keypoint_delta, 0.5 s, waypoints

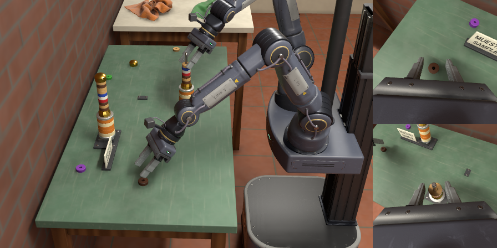R -3 790 1575, -58 75 -30, -46 0 89, 45. L -140 939 1157, -62 75 -23, -34 0 94, 51. Base. Camera 1760, 0 56 83, 100 0 0

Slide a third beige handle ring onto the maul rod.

R555529542508501491498501496 B500500500
